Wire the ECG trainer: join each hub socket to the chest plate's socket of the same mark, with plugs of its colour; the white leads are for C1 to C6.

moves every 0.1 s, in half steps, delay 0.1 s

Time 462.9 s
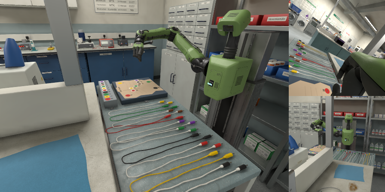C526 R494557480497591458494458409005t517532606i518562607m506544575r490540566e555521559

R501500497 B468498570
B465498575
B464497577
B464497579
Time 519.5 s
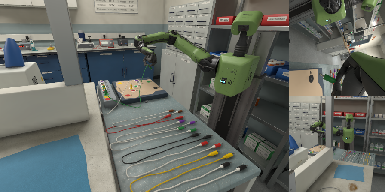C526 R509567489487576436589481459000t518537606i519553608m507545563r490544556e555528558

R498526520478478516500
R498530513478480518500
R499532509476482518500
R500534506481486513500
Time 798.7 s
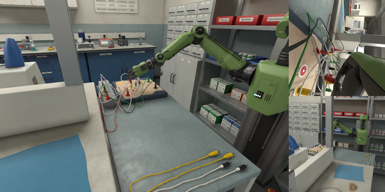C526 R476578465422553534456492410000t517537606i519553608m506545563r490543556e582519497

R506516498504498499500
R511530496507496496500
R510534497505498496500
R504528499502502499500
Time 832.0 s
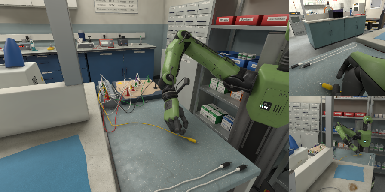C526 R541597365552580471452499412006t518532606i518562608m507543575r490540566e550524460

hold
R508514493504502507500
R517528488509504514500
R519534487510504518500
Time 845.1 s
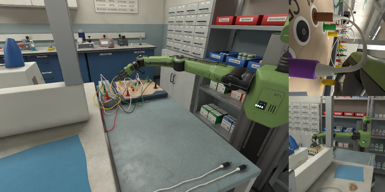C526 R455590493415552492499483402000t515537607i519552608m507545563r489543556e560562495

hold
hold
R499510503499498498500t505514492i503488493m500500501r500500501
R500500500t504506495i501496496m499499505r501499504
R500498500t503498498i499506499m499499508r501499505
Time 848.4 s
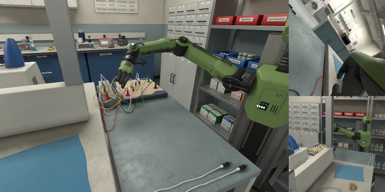C526 R474572408465588467514470406005t518532606i518562608m506543574r490540566e552532470

R501500497 B500500574
B500500575
B500500572
B500500566
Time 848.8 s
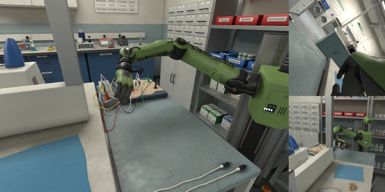C526 R480572368473588460533470411005t518532606i518562608m506543574r490540566e543532446

B500500556
B500500544
R499500503 B500500530
B500500515
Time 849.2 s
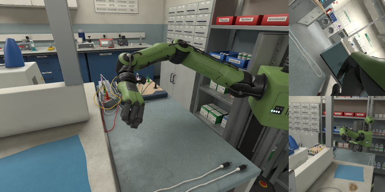C526 R491573338480588456548470417005t518532606i518562608m506543574r490540566e539532425

R497498505
hold
hold
hold
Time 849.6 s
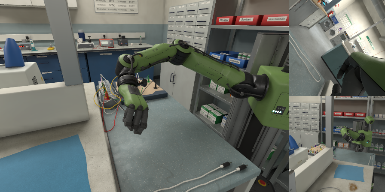C526 R492572334481588456550470419005t518532606i518562608m506543574r490540566e539532422

R532506496507494489500
R567514493513490477500
R587520490518488471500
R594522490520488470500
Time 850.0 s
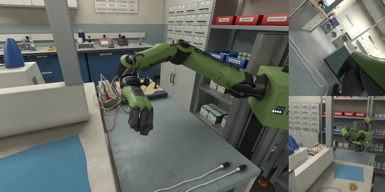C526 R499574333490591459550470419005t518532606i518562608m506543574r490540566e539531422

R598524491524490471500
R601524492527492472500
R603526492528494476500
R604530491529498478500
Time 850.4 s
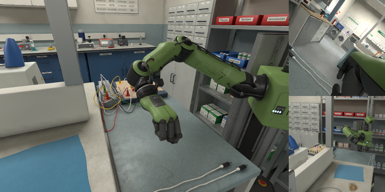C526 R520579332512596475550473418005t518532606i518562608m506543574r490540566e541527419

R604534491532502481500
R604538491531504486500
R600542491531508492500
R592546493530512494500
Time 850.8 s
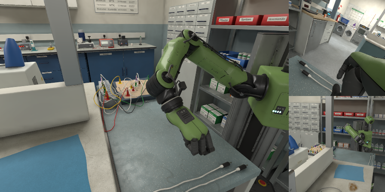C526 R542586331524597497547485413005t518532606i518562608m506543574r490540566e544521414

R570550496520512498500
R544548498513508500500
R519530500
R506510498501502502500
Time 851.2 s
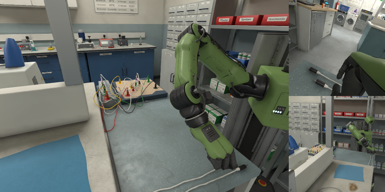C526 R558596330527596511540499408005t518532606i518562608m506543574r490540566e548516407

hold
R500498500500500500500
hold
hold
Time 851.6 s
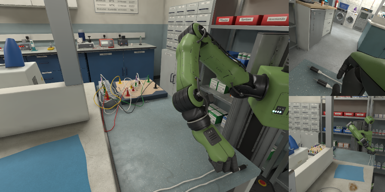C526 R558598330526596511539500408005t518532606i518562608m506543574r490540566e548516406

R509514503499500498500
R517528507501502497500
R517534507501502497500
R512532505
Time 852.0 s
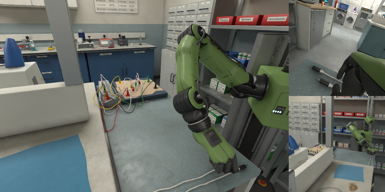C526 R560600331527596512539500408005t518532606i518562608m506543574r490540566e547517406

R508526504500502500500
R503520503
R502512499
R502504499
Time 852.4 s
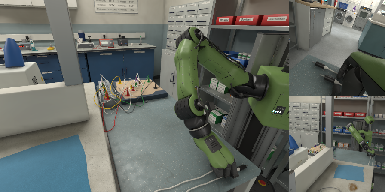C526 R562606331528595511538500407005t518532606i518562608m506543574r490540566e546519406

hold
hold
hold
Rt500504500i501495500
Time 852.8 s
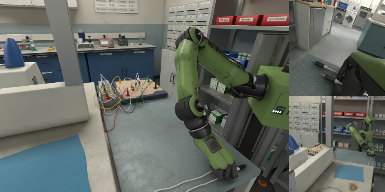C526 R562606331528595511537500407005t518532606i518562608m506543574r490540566e546520406

hold
Rt500504500i500495500
Ri500495500
hold
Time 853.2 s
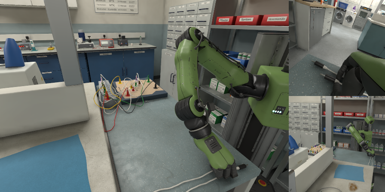C526 R562607331528595511537500407000t518535606i519557608m506543574r490540566e546520406

Rt499502500i500498500
Rt500503498i501496498m500501499r500501499
Rt501508495i502491495m500500497r500500497
Rt502512493i503487492m500500497
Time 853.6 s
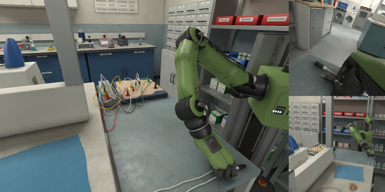C526 R562606331528595511538500407000t518537606i519555608m506543574r490540566e546520406

Rt501509496i501491495m500500497r500500497
R500500500t500505498i500495498m500500497r500500497
Ri501495498m500500497r500500497
R497490499t501507497i502493497m500500497r500500497
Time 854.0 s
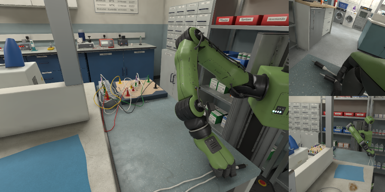C526 R562607331528595511538500407000t518537606i519553607m506544570r490540562e546520406

R493472498499498498500t501509496i502491496m500500497r500501497
R479452494t501508496i501492496m500500497r500501497
R461438492496500499500t501507497i498494497m500500497
R441430488492500502500r500501498
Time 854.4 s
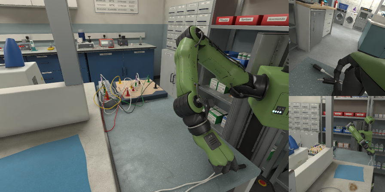C526 R560601331528595511538499408000t517537606i523552608m507544566r490541558e547518407

R425430484489502506500m500501498
R414432482489506510500i501493496r500501499
R412436480487510513500
R409440479489512516500
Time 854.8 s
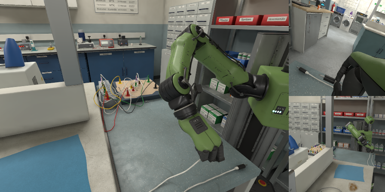C526 R545587328525597504537494407000t517537607i519552608m507544563r490542556e547517409

R407444480487512519500
R407448480488514521500
R405448479488516523500r500501500
R409452479489516525500t501508496
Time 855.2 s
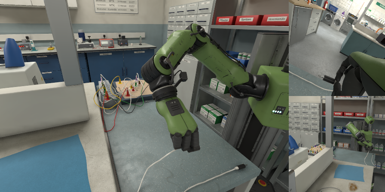C526 R525575323512599493529490405000t517537607i520552608m507544563r490542556e548516408

R418456481491516524500t502510495i501491495
R440470484494512519500t502511494i501490494
R470484491t502510495i502491495m500501499
Rt501508496i501494496
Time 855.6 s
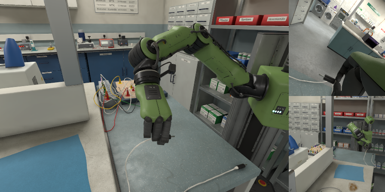C526 R508566320496599486521488403000t517537607i519552608m507544563r490543556e548516403

hold
hold
hold
hold
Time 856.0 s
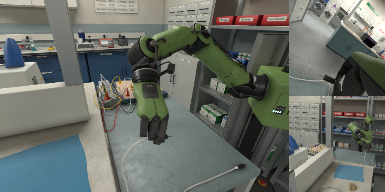C526 R506565319495599486520488403000t517537607i519552608m507545562r490543556e549516403

R502502499
hold
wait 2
B500500497
B500500487
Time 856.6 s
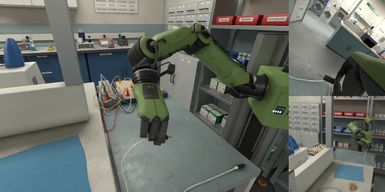C526 R507566319495599486520488403000t517537607i519552608m507545562r490543556e549516403

B500500472
R499498503 B500500456
B500500444
R499500503 B500500434
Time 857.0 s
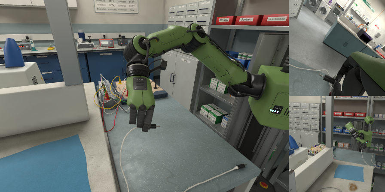C526 R498566334493599487511488401000t517537607i519552608m507545562r490543556e548516411

R499500503 B500500428
B500500425
B500500426
B500500429
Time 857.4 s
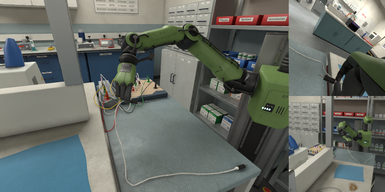C526 R485566370491599488490487401000t516537607i519552608m507545562r490543556e549517434

B500500436
B500500447
B500500459
R501500496 B500500473
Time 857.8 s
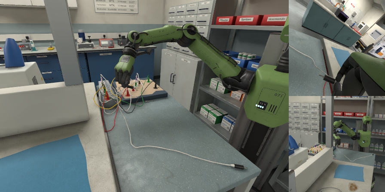C526 R480566402489599490473487405000t516537607i519552608m507545562r490543556e555517455

B500500488
R503500495
R501500496
hold
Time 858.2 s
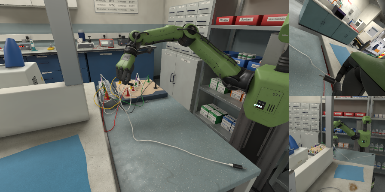C526 R480566408489599491470487406000t516537607i519552608m507545562r490543556e557516460

R500498500
hold
hold
hold
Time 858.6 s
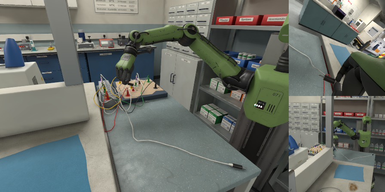C526 R480566408488599491470488405000t516537607i519552608m507545562r490543556e557516460

hold
hold
R480498530497500505500
R459496560494502513500
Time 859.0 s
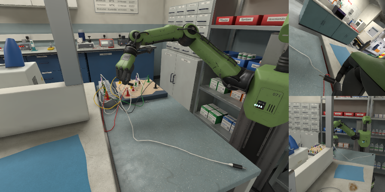C526 R479566408488599491470487405000t516537607i519552608m507545562r490543556e557516460

R444496581493504517500
R443496588498506520500
R440496587500508521500
R440496587504510524500
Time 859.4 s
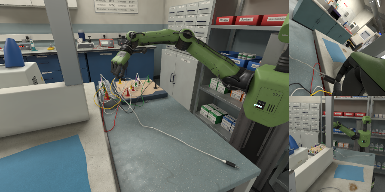C526 R468565425475596488469480407000t516537607i519552608m507545562r490543556e555522466

R438498588508512525500t502509495i502492495
R440498587510514524500t502508496i502493496
R439498585512516525500
R441498584515518527500t502510495i499491495
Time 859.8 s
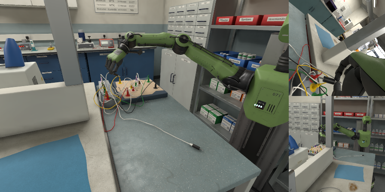C526 R455564444458591496464479409000t517537607i522552608m507545562r490543556e553529469

R443500582518520528500t502508496i498494496
R444502579519520527500t502506497i498495497m500499501
R448502574521520527500t502507496i499494496
R451504569521520525500t502508496i501493496r500500501
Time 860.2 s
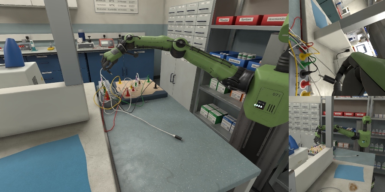C526 R442564462442580514455483412000t516537607i520552608m507545563r490543556e550534469

R455506563521520525500i501492496m500500501
R457508560521520525500t502509495i501492495
R459510555521520525500t502510495i499491495
R464512552521522525500t502508496i496495497m500500499r500500499
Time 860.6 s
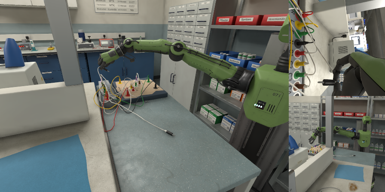C526 R433565476433566534445487417000t516537607i525551608m507545564r490543557e548539469

R467518547522522522500t503509495i496494496
R470526543523522518500t503508496
R475536533519520513500
R483542520514516510500
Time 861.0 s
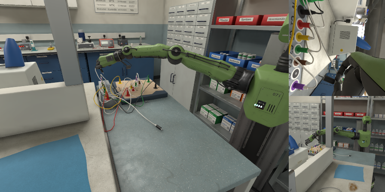C526 R426569487431549554435491425000t516537607i520552608m507545563r490543556e546543468

R492530509508508506500
hold
hold
hold
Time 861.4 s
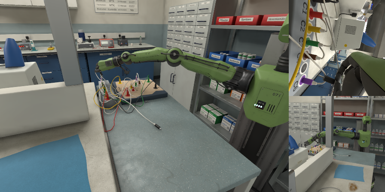C526 R425574489433544560431492428000t516537607i520552608m507545563r490543556e544547467

R498512501495506504500
R496524499489512510500
R496528499487514513500
R497524499491512511500
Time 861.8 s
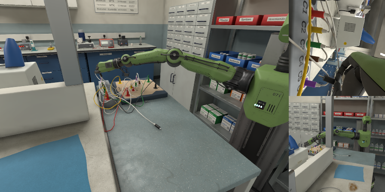C526 R424577489434544561428485432000t516537607i520552608m507545563r490543556e544547467

R498514501494508508500
hold
R499498498500500500500
hold
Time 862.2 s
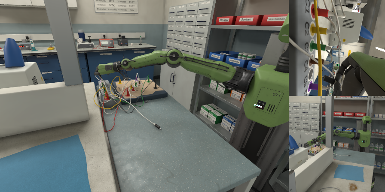C526 R424579489435543563425479437000t516537607i520552608m507545563r490543556e544548467

hold
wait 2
R502508499498502501500
R502514499
R501516502500504500500
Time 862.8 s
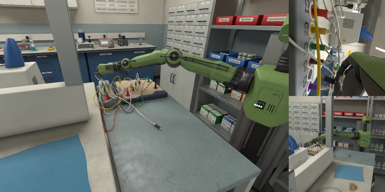C526 R424580489435543562425479437000t516537607i520552608m507545563r490543556e544548467

R500514500
R500508500
hold
hold
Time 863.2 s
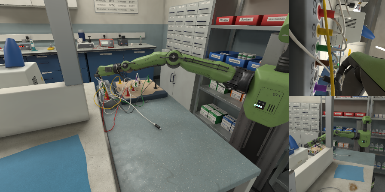C526 R424582489436543563425479438000t516537607i520552608m507545563r490543556e543549466

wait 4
R501498502
hold
hold
hold
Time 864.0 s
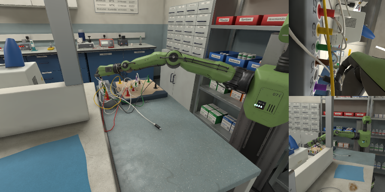C526 R424582490436543563425479438000t516537607i520552608m507545563r490543556e543549466

R502502499499502503500
R502502499497502503500
R502506499
R502508499
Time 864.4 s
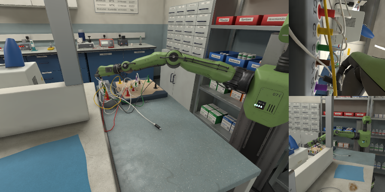C526 R424583490436543563424477439000t516537607i520552608m507545563r490543556e544549467

R502508499501502502500
R500506500
R500506500
hold
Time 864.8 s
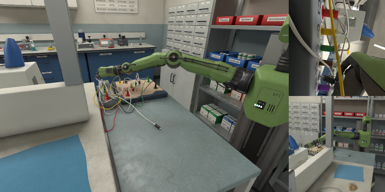C526 R424584490436542564424477439000t516537607i520552608m507545563r490543556e544550467

R502502499
R503500497499498498500t503510494i501491494
R506500494t503512493i501490493
R508498491500496500500t503513493i502488492
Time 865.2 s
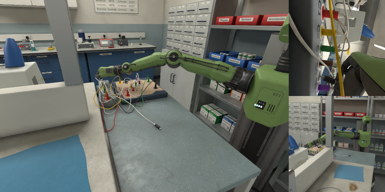C526 R425584489436543564424477439000t516537607i519552608m507545563r490543556e544549467

R511500488500496500500t503509495i502491495
R512500486500496500500t503508496i501492496m500500501r500500501
R512504486500496500500t504509495i502492495m500500502r500499502
R510506486500496500500t504510494i502491494
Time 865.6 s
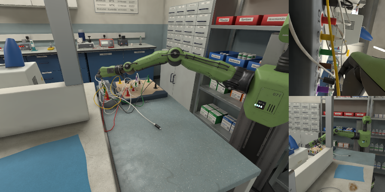C526 R427583487434542562426477437000t515537607i519552609m507544563r490543556e546547470

R507506489t504511494i502490494m500500502
Rt504512493
Rt504513493i502489493
hold
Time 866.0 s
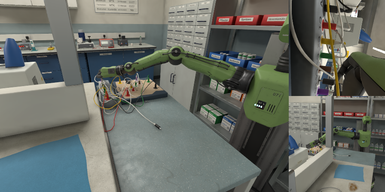C526 R428583486433542561427477436000t515537607i520552608m507544565r490542558e547545472

Rt504514492i502488492m500500499
R500506500
R500510500499500498500t505515491i503487491r500500499
R500516500
R499520498499502498500t505516490i503486490m500500499r500501499
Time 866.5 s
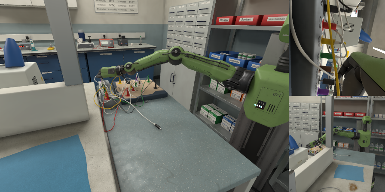C526 R428584486433542561427477436000t514537607i519552608m507544565r490542558e547545472

R499524498
R500522500499502498500
R500526500
R498530501
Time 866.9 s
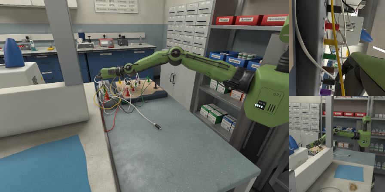C526 R428585486434542562426476437000t513538607i519552608m507544564r490543557e546546471

R498530501501502496500
R500530500
R500530500
hold
